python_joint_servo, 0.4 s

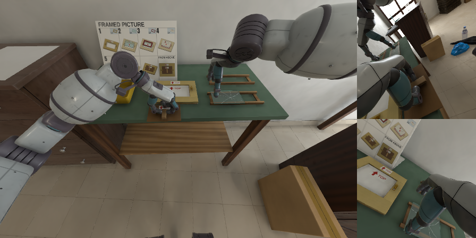R joints 137 57 -99 120 60 -73 72, 737 -197 80, 0 0 -100, 100 -5 0, 108, tips 21 -7 153, 30 122 155, 6 122 154. L joints 88 38 -47 113 86 -82 -30, 638 40 3, 0 -1 -100, 2 100 -1, 6, tips 24 -38 132, 27 -74 134, 9 -54 90. Torso joints 272. Base. Camera 257 -4 415, 64 -3 -77, -5 -100 0
right.servo_j([2.387, 0.987, -1.729, 2.100, 1.042, -1.274, 1.265])
right.gripper.move(0.108)
right.move_thumb(0.021, -0.007, 0.153)
right.move_index(0.030, 0.122, 0.155)
right.move_middle(0.006, 0.122, 0.154)
left.servo_j([1.533, 0.667, -0.827, 1.978, 1.507, -1.438, -0.519])
left.gripper.move(0.006)
left.move_thumb(0.024, -0.038, 0.132)
left.move_index(0.027, -0.074, 0.134)
left.move_middle(0.009, -0.054, 0.090)
torso.move(0.272)
base.move(0.000, 0.000, 0.000)

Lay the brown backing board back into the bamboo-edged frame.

right.servo_j([2.387, 0.987, -1.729, 2.099, 1.043, -1.273, 1.264])
left.servo_j([1.587, 0.637, -0.814, 1.963, 1.529, -1.472, -0.488])
left.gripper.move(0.000)
left.move_thumb(0.025, -0.047, 0.130)
left.move_index(0.029, -0.064, 0.131)
left.move_middle(0.009, -0.054, 0.084)
